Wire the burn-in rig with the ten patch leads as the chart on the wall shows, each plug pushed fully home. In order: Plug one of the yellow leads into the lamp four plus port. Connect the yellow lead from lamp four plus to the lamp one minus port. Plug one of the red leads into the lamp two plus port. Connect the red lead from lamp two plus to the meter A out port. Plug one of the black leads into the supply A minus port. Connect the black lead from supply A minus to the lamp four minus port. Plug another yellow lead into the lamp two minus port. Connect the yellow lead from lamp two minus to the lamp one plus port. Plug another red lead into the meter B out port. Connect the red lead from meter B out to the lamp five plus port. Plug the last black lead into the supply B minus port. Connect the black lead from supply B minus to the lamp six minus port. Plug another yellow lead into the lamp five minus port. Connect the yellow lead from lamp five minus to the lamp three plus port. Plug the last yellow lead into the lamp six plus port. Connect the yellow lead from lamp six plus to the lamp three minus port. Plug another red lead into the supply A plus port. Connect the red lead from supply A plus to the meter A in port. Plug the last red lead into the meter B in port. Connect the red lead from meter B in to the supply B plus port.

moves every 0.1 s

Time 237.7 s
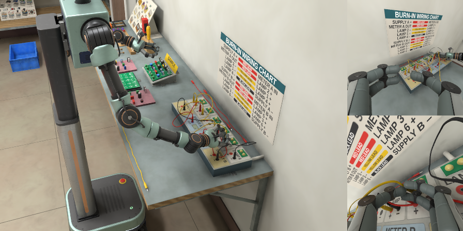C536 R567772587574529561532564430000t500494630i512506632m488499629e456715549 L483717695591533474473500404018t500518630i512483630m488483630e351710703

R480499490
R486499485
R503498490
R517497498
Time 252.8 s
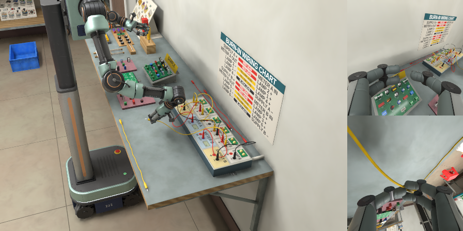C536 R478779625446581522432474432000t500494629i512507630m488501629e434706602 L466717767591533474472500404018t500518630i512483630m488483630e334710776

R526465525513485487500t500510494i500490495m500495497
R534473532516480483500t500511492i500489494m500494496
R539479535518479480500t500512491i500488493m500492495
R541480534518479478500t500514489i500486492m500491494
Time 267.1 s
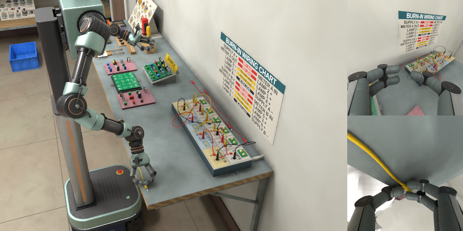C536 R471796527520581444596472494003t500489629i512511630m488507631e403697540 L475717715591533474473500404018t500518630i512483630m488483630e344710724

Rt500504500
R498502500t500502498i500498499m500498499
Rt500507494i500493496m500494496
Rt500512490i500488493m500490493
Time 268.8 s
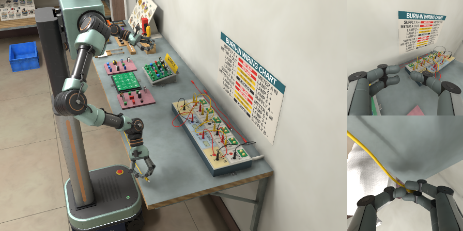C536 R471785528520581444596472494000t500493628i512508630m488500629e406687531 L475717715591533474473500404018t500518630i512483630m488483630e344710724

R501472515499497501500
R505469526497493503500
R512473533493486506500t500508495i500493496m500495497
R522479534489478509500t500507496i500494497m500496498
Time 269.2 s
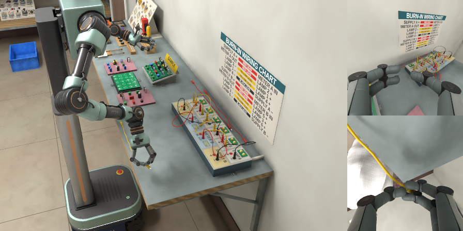C536 R472775535521580444597475501000t500493628i512508630m488500629e407685529 L476717715591533474473500404018t500518630i512483630m488483630e344710724

R527485532487474511500t500508495i500492496m500495497
R528487529486472512500t500507496i500493497m500496498
R529489527485471512500t500508495i500492496m500495497
R529490525484472512500t500510493i500491495m500494496
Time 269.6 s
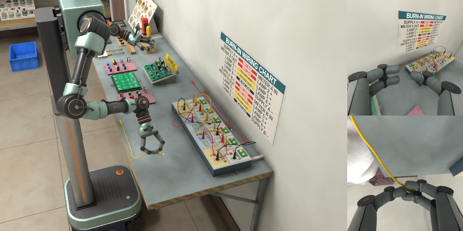C536 R484768548531573440591494540000t500494629i512508630m488500629e402702545 L475717715591533474473500404018t500518630i512483630m488483630e344710724

R529491524483472513500t500512492i500489494m500492495
R528491522483473514500t500513491i500488493m500491494
R529491521483473514500t500514489i500487492m500490493
R529490520483473514500i500486492
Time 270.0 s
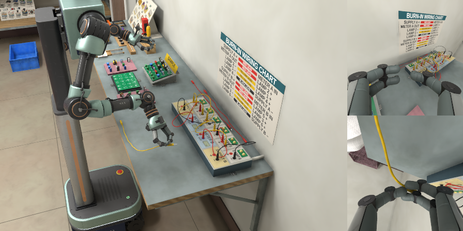C536 R497765557542566438567524570000t500495629i512508630m488499629e403712560 L475717715591533474473500404018t500518630i512483630m488483630e344710724

R528490518482474514500
R529490517482474514500
R531490517481474514500
R531489515481475514500
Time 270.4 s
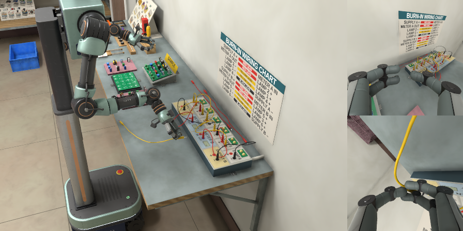C536 R509760565552560439531553579000t500495628i512508630m488498628e407717569 L475717715591533474473500404018t500518630i512483630m488483630e344710724

R531489515480475514500t500513491i500488494m500492495
R532488513480476514500t500513490i500487493m500492494
R534488513479476514500t500512491i500488494m500493495
R534487511478477513500t500513490i500487493m500491494
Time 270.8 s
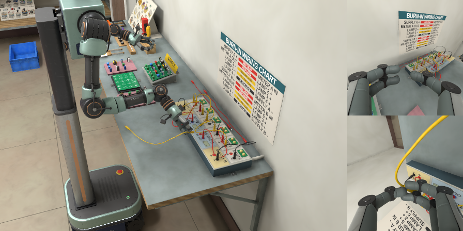C536 R525755571562554443486579560000t500495629i512508630m488499629e416720575 L476717715591533474473500404018t500518630i512483630m488483630e344710724

R535487510478478513500t500514489i500486492
R538486509477478513500
R539486508477479513500m500491493
R541486506476479512500
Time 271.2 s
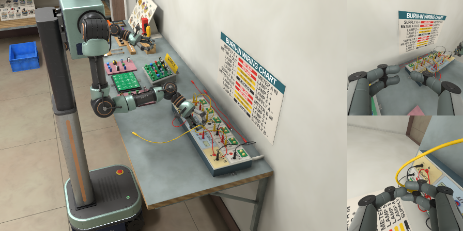C536 R542750575569549447456587523000t500495629i512508630m488498629e427721578 L476717715591533474473500404018t500518630i512483630m488483630e344710724

R542487504475480511500
R544488501473480511500
R544492498473482511500
R545499495472483510500
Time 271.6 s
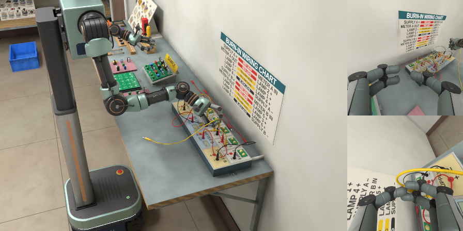C536 R558745576575542450443580483000t500495629i512507630m488498629e440720580 L476717715591533474473500404018t500518630i512483630m488483630e344710724

R539512490476486508500
R527528482483490506500
R514539479491494503500
R505543483
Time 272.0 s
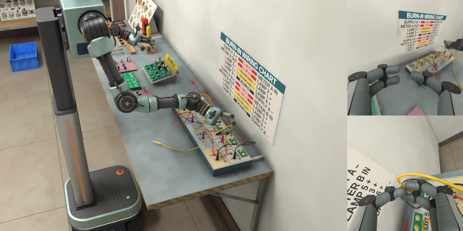C536 R573753571580536451441563450000t500495629i512507630m488498629e451717581 L476717715591533474473500404018t500518630i512483630m488483630e344710724

R500540489
R499532495
R498522499t500513490i500487493m500492494
Rt500510493i500490495m500495496
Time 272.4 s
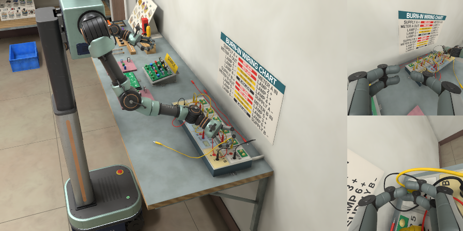C536 R574769567580536452442563449000t500495629i512507630m488498629e455716584 L476717715591533474473500404018t500518630i512483630m488483630e344710724

Rt500506496i500493497m500497498
hold
hold
R499499499
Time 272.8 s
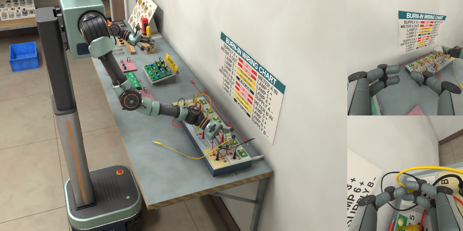C536 R574770567580536452442563449000t500494629i512508631m488499629e455716584 L476717715591533474473500404018t500518630i512483630m488483630e344710724

hold
R499499499
hold
R499499499
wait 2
R501502501499500501500
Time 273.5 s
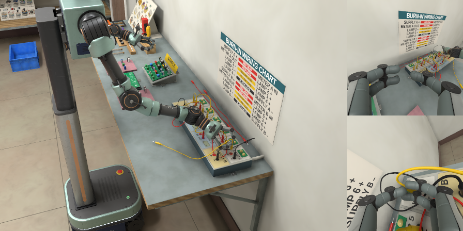C536 R574770567580536452441563449000t500494629i512508631m488499629e455716583 L476717715591533474473500404018t500518630i512483630m488483630e344710724

R502505502498499501500
R501506503
R499506501
R499506500
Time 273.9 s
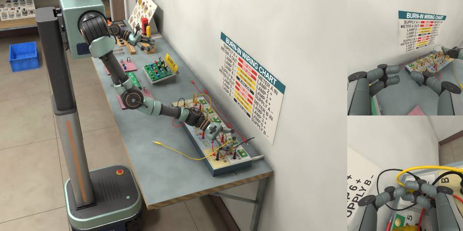C536 R574773567580536452441561447000t500494629i512508631m488499629e457716585 L476717715591533474473500404018t500518630i512483630m488483630e344710724

R499506500
R499506500
R499505500
R499504500t500508494i500492496m500495497
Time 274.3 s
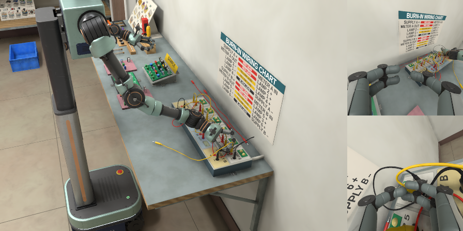C536 R574775567580536452441562447000t500494629i512507631m488499629e459715586 L476717715591533474473500404018t500518630i512483630m488483630e344710724

Rt500510493i500490495m500494496
Rt500512492i500489494m500493495
Rt500513490i500488493m500492494
R499502499501500502500t500515489i500487492m500490493
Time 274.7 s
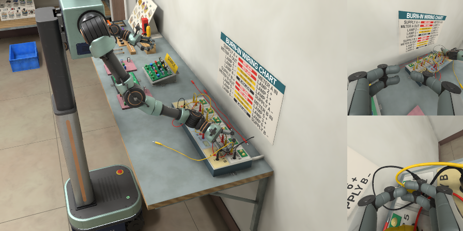C536 R575775567580536452441562447000t500494629i512507630m488498629e459715587 L476717715591533474473500404018t500518630i512483630m488483630e344710724

R498502499504500507500
R497502499507501512500
R497502499509500515500
R497502499509500515500t500514490m500492495
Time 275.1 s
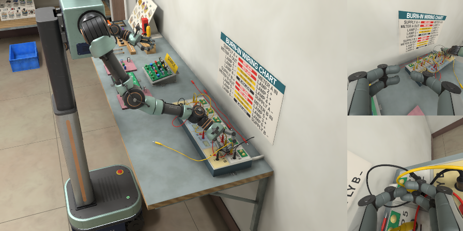C536 R574776567573553456431556454000t500494629i512507630m488498628e459715584 L476717715591533474473500404018t500518630i512483630m488483630e344710724

R496505500506499509500t500510493i500490495m500495497
R496508500t500508495i500493496m500497498
R495511499t500510494i500491496m500496497
R495513499t500512492i500490494m500494495
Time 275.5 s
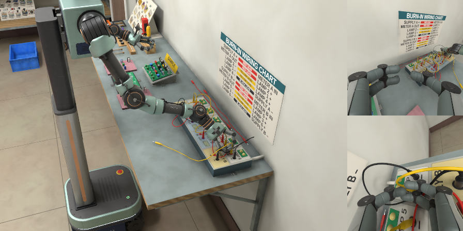C536 R574777567571557459429554455000t500493629i512507630m488498629e459714582 L475717716591533474473500404018t500518630i512483630m488483630e344710724

R496515498500501502500t500513491i500489494m500493495
R497514498t500515490i500488493m500492494
R496513499t500516488i500487491m500491493
Ri500487492
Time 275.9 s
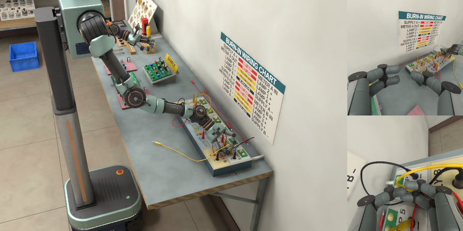C536 R574778567570558458429554455000t500493629i512507630m488497628e461713583 L475717716591533474473500404018t500518630i512483630m488483630e344710724

hold
Rm500492494
R496511498
R497505499500500501500
R499499499500500500500t500516489
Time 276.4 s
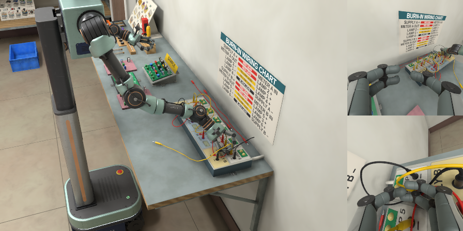C536 R574778567570558458429554455000t500493629i512507630m488497628e460714583 L475717716591533474473500404018t500518630i512483630m488483630e344710724

R499497499t500510493i500492495m500499497
Rt500498498i500502498m500511500
Rt500489502i500509500m500514501
Rt500487502i500510500m500517502
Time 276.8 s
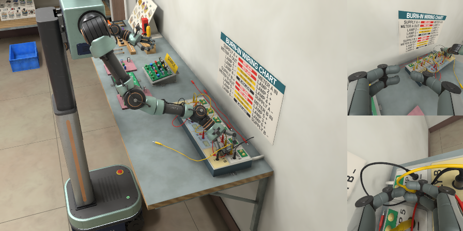C536 R574778567570558458429554455000t500491628i512509630m488504628e459714582 L476717715591533474473500404018t500518630i512483630m488483630e344710724

Rt500487502i500510501
Rt500495500
Rt500500499m500503501
hold
hold
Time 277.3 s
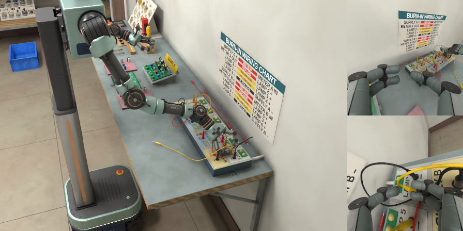C536 R574778567570558458429554455019t500481630i512519631m488516630e459714582 L476717715591533474473500404018t500518630i512483630m488483630e344710724

R498499500
R498499501m500501500
R497499501i500499500m500501500
R496497502
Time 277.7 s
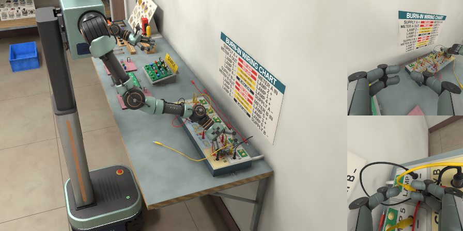C536 R573778568570558458429554455019t500482629i512518631m488517631e459714582 L476717715591533474473500404018t500518630i512483630m488483630e344710724

R494494503
R489484505i500499500
R482473507
R475462506502503499500
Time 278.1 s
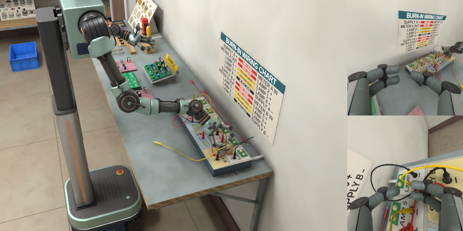C536 R568770570570558458429554455018t500482629i512517630m488517631e452717579 L476717715591533474473500404018t500518630i512483630m488483630e344710724

R472457504506507498500
R472466500514516495500
R475479497522525492500
R477489495525531490500
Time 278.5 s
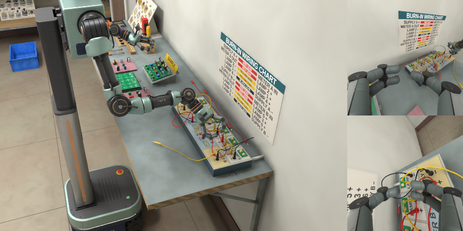C536 R556758570564562455427567489018t500482629i512517630m488517631e444718573 L475717715591533474473500404018t500518630i512483630m488483630e344710724

R479493495525532490500
R479495495524533490500
R479496495524533489500
R480497496523533489500
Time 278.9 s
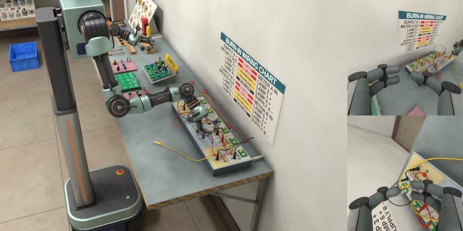C536 R549757568553569451442572538018t500482629i512517630m488517631e443717571 L476717715591533474473500404018t500518630i512483630m488483630e344710724

R480499496522534489500
R481500498521534489500
R481501499521535489500
R482501499520535489500
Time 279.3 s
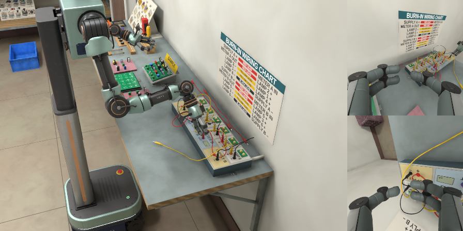C536 R540757567539578451489557582018t500482629i512517630m488517631e442717569 L476717715591533474473500404018t500518630i512483630m488483630e344710724

R481501499519535489500
R481502500518536490500
R481503501517536490500
R482504502516537490500
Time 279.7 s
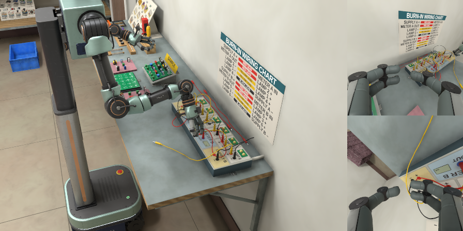C536 R533758568528584454535536587018t500482629i512517630m488517631e442715566 L476717715591533474473500404018t500518630i512483630m488483630e344710724

R481504503516538491500
R481504503516538491500
R481504503514538492500
R481505505513538493500
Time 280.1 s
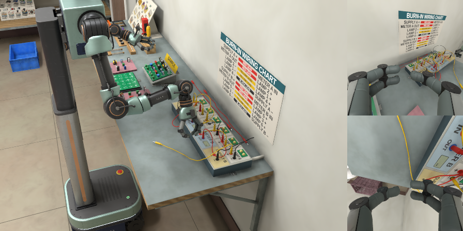C536 R524761569515591462583509554018t500482629i512517630m488517631e442714562 L476717715591533474473500404018t500518630i512483630m488483630e344710724

R482505506513539493500
R481506506513540494500
R482506507512540495500
R482505508511541496500
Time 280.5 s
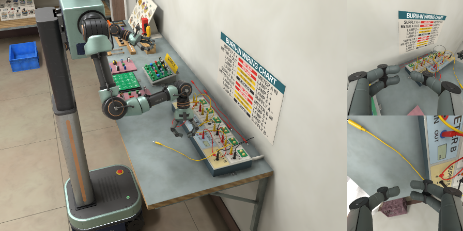C536 R517764573504596473600496501018t500482629i512517630m488517631e441712558 L476717715591533474473500404018t500518630i512483630m488483630e344710724

R481506509510541497500
R481506510509541499500
R482506511508541500500
R482506511507541502500
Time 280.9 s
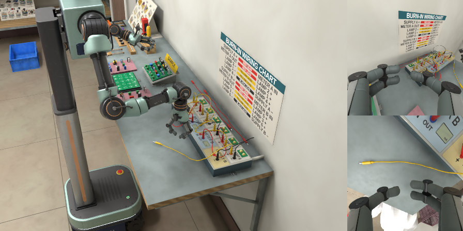C536 R509767577493599486583498445018t500482629i512517630m488517631e440710555 L476717715591533474473500404018t500518630i512483630m488483630e344710724

R482506511506541503500
R482506512505542504500
R482507513504542506500
R483507514503541508500
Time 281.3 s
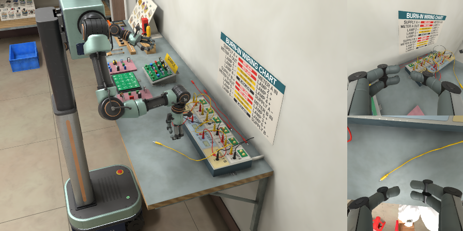C536 R502770582484599498545506411018t500482629i512517630m488517631e439709553 L476717715591533474473500404018t500518630i512483630m488483630e344710724

R483507515502541510500
R483507516500540512500
R484508515498539513500
R485509515497538515500
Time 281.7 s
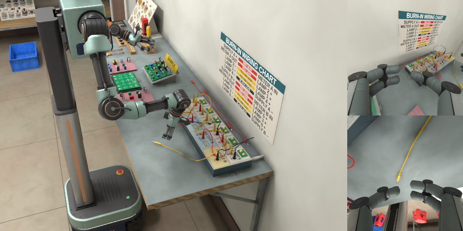C536 R495773590469594513480507402018t500482629i512517630m488517631e438711554 L476717715591533474473500404018t500518630i512483630m488483630e344710724

R485510515495538517500
R485512516493537519500
R486514515491535520500
R488518514490531519500
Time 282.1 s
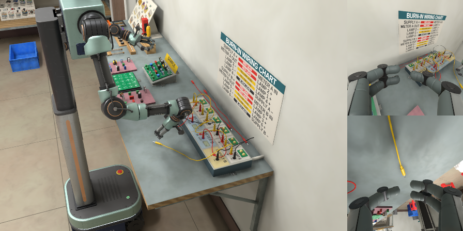C536 R489779596454585524435486426018t500482629i512517630m488517631e440714561 L476717715591533474473500404018t500518630i512483630m488483630e344710724

R490521511491525517500
R494525507494515510500
R498524502
R499516500
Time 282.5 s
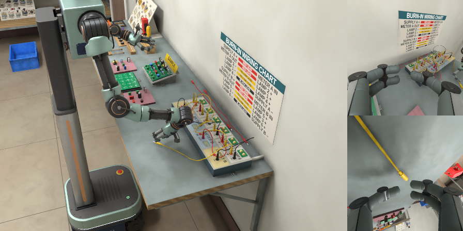C536 R487789599448581528425472440018t500482629i512517630m488517631e443716568 L476717715591533474473500404018t500518630i512483630m488483630e344710724

R500505500
hold
hold
R499507500500499500500
R499515500
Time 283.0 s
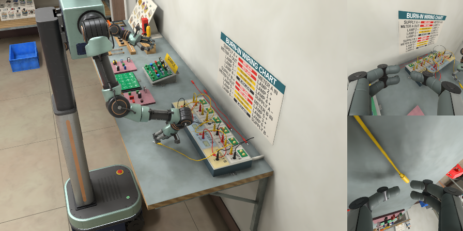C536 R487791599448581527425472440018t500482629i512517630m488517631e444717570 L476717715591533474473500404018t500518630i512483630m488483630e344710724

R499516500
R499512500
R499508500
R499505499
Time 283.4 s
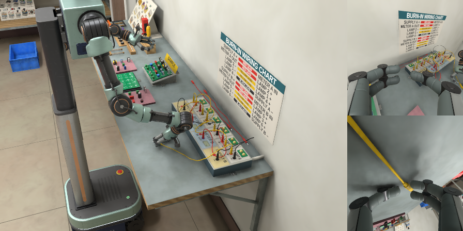C536 R487796599448581527426472439018t500482629i512517630m488517631e445717573 L476717715591533474473500404018t500518630i512483630m488483630e344710724

hold
Rt500504501i500495500m500495500
hold
R498503498i500495500m500495500
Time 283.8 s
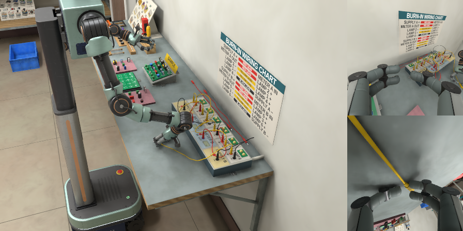C536 R487796600449581528425474439012t500485629i512514631m488514631e445717572 L475717716591533474473500404018t500518630i512483630m488483630e344710724

Rt500504500i500495500m500495500
R496503497i500495500m500495500
Rt500504500i500495500m500495500
Rt500504500i500495500m500495500
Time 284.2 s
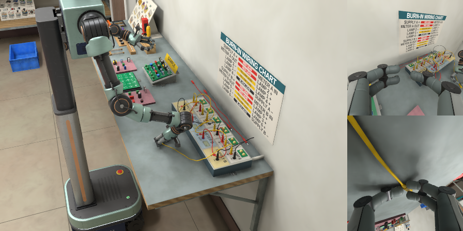C536 R487796599449581528425474439003t500488629i512510630m488509631e445717573 L475717716591533474473500404018t500518630i512483630m488483630e344710724

Rt500499500i500500501m500500499
Rt500506496i500495498m500495497
Rt500511492i500491495m500491494
Rt500515490i500488493m500488493
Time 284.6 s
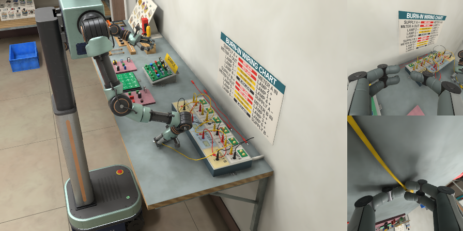C536 R487797599448581527425473439000t500492627i512508629m488503628e445717573 L475717715591533474473500404018t500518630i512483630m488483630e344710724

Ri500487494
R500498499
R500493499t500511493
R499486499i500488495m500494497
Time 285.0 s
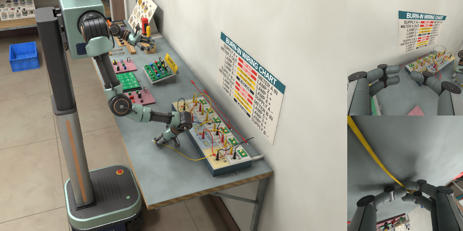C536 R487796599448581527425473439000t500494627i512507629m488500627e445717572 L475717715591533474473500404018t500518630i512483630m488483630e344710724

R499480499t500508496i500491497m500497499
R499477500t500505497i500493498m500499500
R499479500
R499485500m500498499
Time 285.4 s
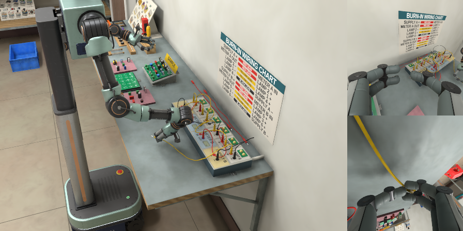C536 R487788599448581527425472439000t500494629i512507630m488501628e443716568 L476717715591533474473500404018t500518630i512483630m488483630e344710724

Ri500492497
R499498500
hold
hold
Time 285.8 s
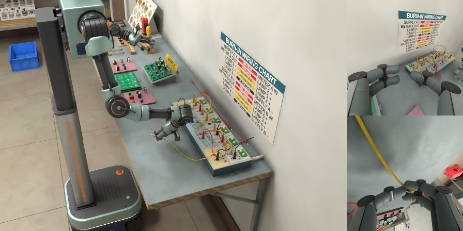C536 R487786599448581527425472439000t500493629i512507631m488501628e443716568 L476717715591533474473500404018t500518630i512483630m488483630e344710724

R499487498
R499474496
R503463492503498496500
R507459492506495492500t500508495i500491495m500496498
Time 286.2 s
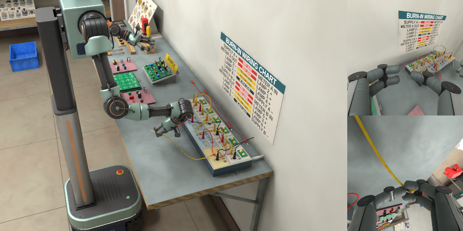C536 R487779598448581527425473439000t500493629i512507631m488501628e441714562 L476717715591533474473500404018t500518630i512483630m488483630e344710724

R516463498511492485500t500509494i500490494m500495497
R523471507514489478500t500511492i500489493m500493496
R528477513515487474500t500512491i500487492m500493495
R531480517515486473500t500514490i500486492m500492495
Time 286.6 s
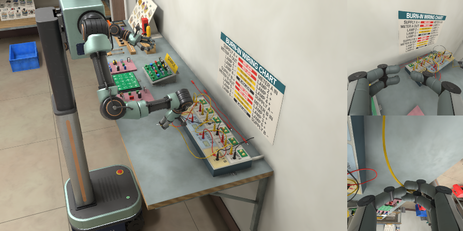C536 R495765598466587534431502428000t500494629i512506631m488500628e441707550 L476717715591533474473500404018t500518630i512483630m488483630e344710724

R532482518513486472500t500514489m500492494
R532484518512487472500i500485491
R534485518511488470500t500514489
R535486518511490470500
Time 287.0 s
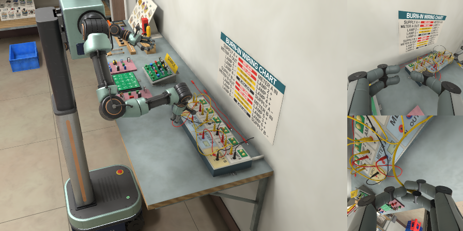C536 R512758607497588548459543419000t500494629i512507630m488499628e441704546 L476717715591533474473500404018t500518630i512483630m488483630e344710724

R536486517510491469500
R537487517510492468500
R537490516509494468500
R537493515509497467500
